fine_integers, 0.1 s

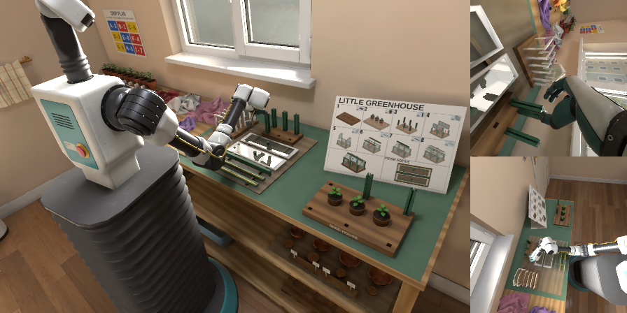R 662 -173 914, 70 -15 -70, 21 98 0, 29, tips 15 25 124, 23 68 125, 6 69 126, -10 40 66, -22 39 60. Base. Camera -419 -772 1555, 66 48 -58, 51 -85 -13
66236,-17337,91403,2452,23323,-1007,2911,1472,2468,12423,2348,6834,12489,597,6923,12554,-1000,4012,6588,-2155,3864,5988,0,0,0

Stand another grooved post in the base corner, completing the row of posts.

67027,-17454,90580,2212,23381,-1009,2911,1437,2498,12434,2345,6817,12493,593,6948,12551,-1005,4009,6580,-2131,3864,5986,4,3,2
